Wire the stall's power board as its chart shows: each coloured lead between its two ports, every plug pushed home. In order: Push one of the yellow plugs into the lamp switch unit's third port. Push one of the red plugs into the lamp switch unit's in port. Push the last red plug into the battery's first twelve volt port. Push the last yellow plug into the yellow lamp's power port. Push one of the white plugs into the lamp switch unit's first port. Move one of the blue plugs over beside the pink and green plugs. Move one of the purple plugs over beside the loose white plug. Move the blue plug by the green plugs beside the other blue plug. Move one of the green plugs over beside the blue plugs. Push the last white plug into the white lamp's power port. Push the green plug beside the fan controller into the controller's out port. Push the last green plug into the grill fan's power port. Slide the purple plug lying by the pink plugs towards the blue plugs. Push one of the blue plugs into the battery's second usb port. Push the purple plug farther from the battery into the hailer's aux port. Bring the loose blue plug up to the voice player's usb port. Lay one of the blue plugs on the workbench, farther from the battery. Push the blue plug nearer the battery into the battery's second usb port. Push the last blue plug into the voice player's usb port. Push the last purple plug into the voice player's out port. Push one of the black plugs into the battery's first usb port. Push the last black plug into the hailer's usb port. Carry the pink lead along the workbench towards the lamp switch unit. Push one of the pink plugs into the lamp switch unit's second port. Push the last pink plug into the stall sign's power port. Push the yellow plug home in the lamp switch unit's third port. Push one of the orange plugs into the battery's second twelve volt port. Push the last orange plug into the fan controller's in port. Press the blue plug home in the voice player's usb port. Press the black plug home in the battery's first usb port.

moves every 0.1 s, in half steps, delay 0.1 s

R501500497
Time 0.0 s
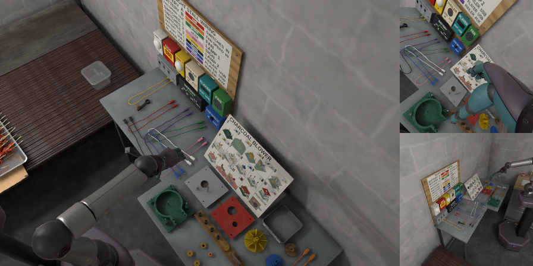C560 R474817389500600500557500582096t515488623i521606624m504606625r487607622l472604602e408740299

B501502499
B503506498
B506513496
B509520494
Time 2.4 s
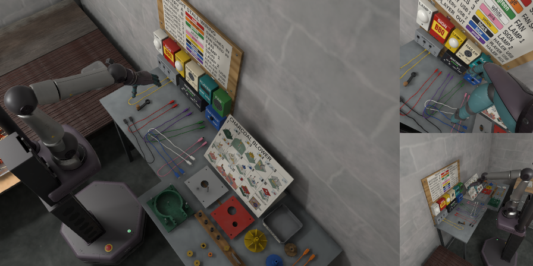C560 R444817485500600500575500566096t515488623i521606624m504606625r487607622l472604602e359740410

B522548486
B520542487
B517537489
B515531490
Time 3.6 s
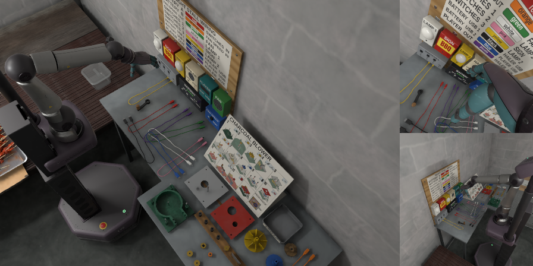C560 R440817511500600500579500561096t515488623i521606624m504606625r487607622l472604602e350740445

hold
Ri498500500m500487500r500495501
Ri496500500m500461491r500472499l501485506
Ri495500500m501444468r501441477l505454502
Rm502456454r502443452l507438477
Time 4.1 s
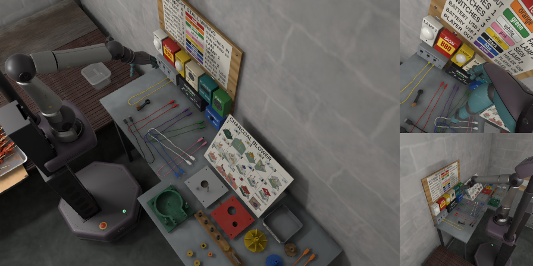C560 R440817511500600500579500561093t515488623i519605624m504587624r487596623l472600604e350740445

Ri498500500m502480462r504470449l505456453
Rl502485461
Rl501500480
Rm500500498
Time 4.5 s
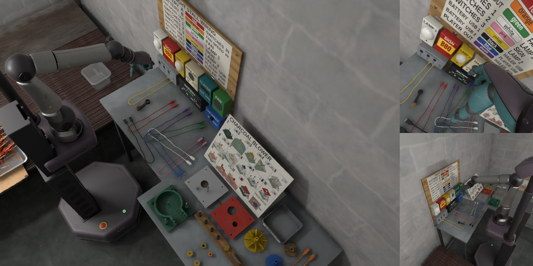C560 R440817511500600500579500561071t515488623i515605624m506544576r490540569l478538566e350740445

Rr500500499l501500498
R501498502501498497500l500500499
R501498508502496495500
R503496518505494491500
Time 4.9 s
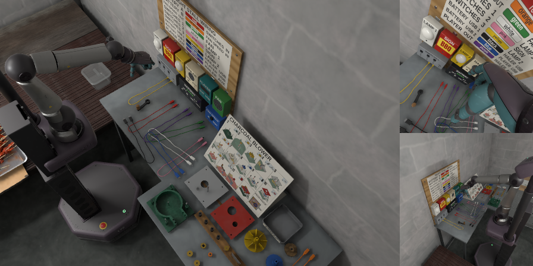C560 R440817511500600500579500561072t515488623i515606624m506544574r490540566l479539560e350740445

R506494530509490485500
R509490542511486480500
R509488553515484474500
R510482561517482467500
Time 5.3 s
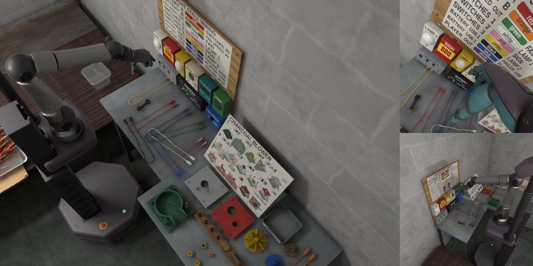C560 R442817516507600504576493565072t515488623i515606624m506544574r490540566l479539560e350740445

R508476566519482462500
R509470568519482457500
R509464568521484452500
R510458565522488448500
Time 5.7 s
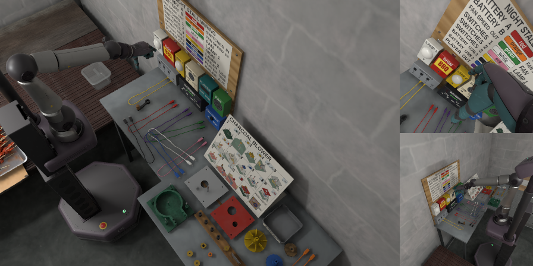C560 R444813526524596514566473570072t515488623i515606624m506544574r490540566l479539560e351740445

R507454558520492444500
R506448550519498440500
R503446538518504438500
R503450527520514444500
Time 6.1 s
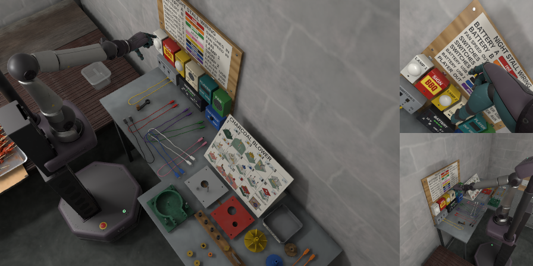C560 R446806537549583526550449570072t515488623i515606624m506544574r490540566l479539560e352740446

R501468519525526457500
R504500514536538483500
R504544509547548509500e549502562
R503586507555554533500
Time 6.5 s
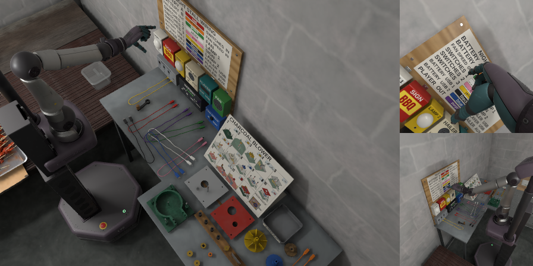C560 R447799541571564529542429557072t515488623i515606624m506544574r490540566l479539560e355740449

R496618506558558550500
R490640506559560560500
R481654506562562565500e545524609
R473660507564562566500e537530610
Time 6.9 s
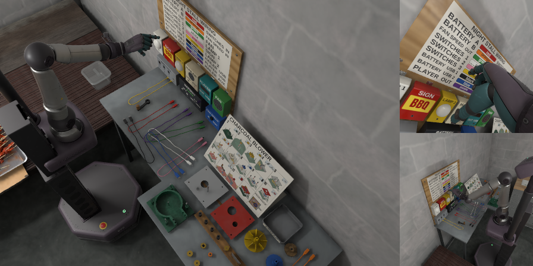C560 R447815543565571529569430518072t515488623i515606624m506544574r490540566l479539560e363741461

R464658506563564563500e528534610
R458650502560564555500e523538603
R454640498555564549500e518540594
R453626491547562541500e511540584
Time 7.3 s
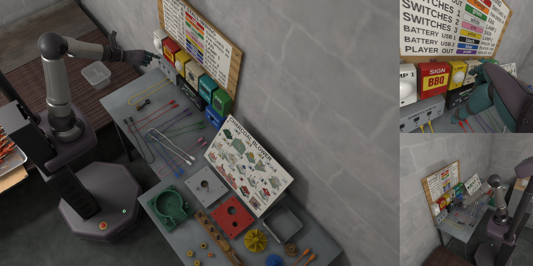C560 R442840545549579536587459471072t515488623i515606624m506544574r490540566l479539560e369746478

R453612487540558533500e507538575
R457594485533552527500e503534564
R463580483526546520500e501530556
R468562485520538516500e501526543
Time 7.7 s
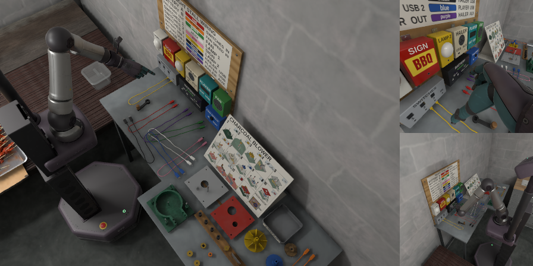C560 R435859544546579540577487437072t515488623i515606624m506544574r490540566l479539560e370752491

R475546487515528511500e500520532
R483530490509518507500
hold
hold
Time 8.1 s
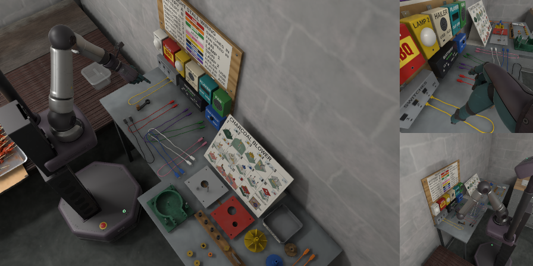C560 R430868542547579540565499424072t515488623i515606624m506544574r490540566l479539560e370755497

hold
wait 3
R500498496
R500498494
hold
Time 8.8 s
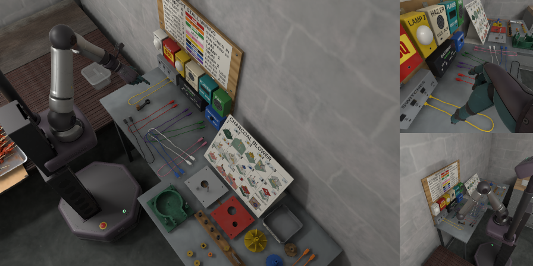C560 R430869542547579539564500423072t515488623i515606624m506544574r490540566l479539560e370756498

hold
hold
R508508503t500504501i500496501
R515520511t500512502i500489502
R527534517t500513501i500486501
